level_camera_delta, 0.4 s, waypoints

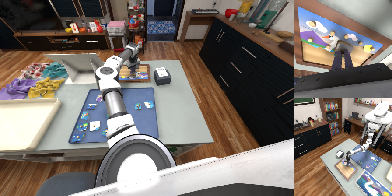R -125 548 712, -14 97 18, -78 0 -62, 10. Base. Camera 610, 0 80 60, 100 0 0

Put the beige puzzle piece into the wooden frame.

R496511508500502500490 B500500500
